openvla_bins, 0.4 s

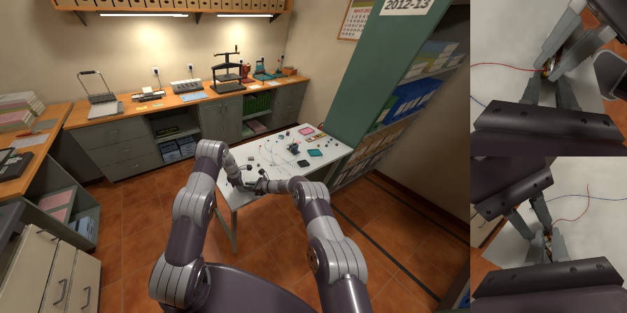R 66 167 894, -73 9 67, 52 -56 64, 16. L 36 181 902, 33 71 62, -3 66 -75, 30. Base. Camera 1549, 0 -75 -66

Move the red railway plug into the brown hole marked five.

124 128 131 128 128 128 43 128 128 128 128 128 128 0 128 128 128
